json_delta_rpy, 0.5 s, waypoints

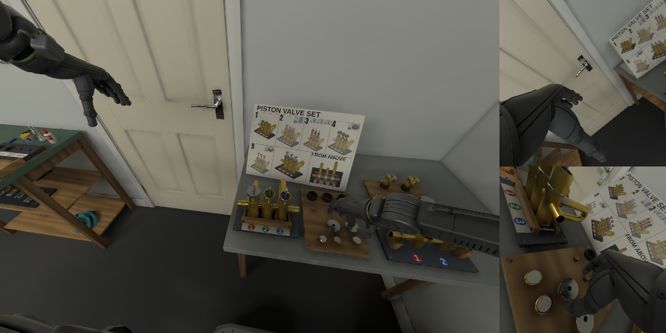R 470 -222 45, 0 0 -100, 86 52 0, 36, tips 13 6 104, 12 73 105, 5 36 62, -8 33 56, -18 33 50. L 446 368 386, 0 0 -100, -100 0 0, 81, tips 13 10 103, 18 -89 104, 3 -90 105, -11 -90 102, -24 -88 86. Base. Camera 135 13 558, 72 11 -68, 15 -99 0

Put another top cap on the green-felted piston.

{"right": {"position": {"x": 0.8, "y": 1.2, "z": 0.1}, "rotation": {"roll": 0.2, "pitch": -0.1, "yaw": -0.7}, "thumb": {"thumb_x": 0.1, "thumb_y": 0.0, "thumb_z": 0.0}, "index": {"index_x": 0.2, "index_y": 0.7, "index_z": 0.0}, "middle": {"middle_x": 0.0, "middle_y": 0.0, "middle_z": -0.1}, "little": {"little_x": 0.2, "little_y": 0.0, "little_z": 0.1}}, "left": {"position": {"x": -0.3, "y": -0.3, "z": 0.1}, "rotation": {"roll": 0.0, "pitch": -0.1, "yaw": 0.0}}, "base": {"forward": 0.2, "left": -0.5, "turn_left": -0.1}}
